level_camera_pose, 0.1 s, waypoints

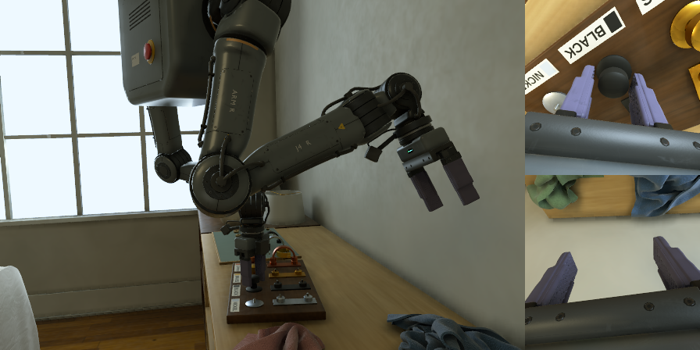R 329 121 714, 39 90 -20, -15 27 95, 94. L -36 392 1096, 0 100 0, 66 0 75, 44. Base. Camera 448, 0 9 100, 100 3 0
R582530429539590480485527595094 L491598524500600500566500575044 B500500500

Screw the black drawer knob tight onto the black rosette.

R582530429539590481485527595094 L491598524500600501505499600044
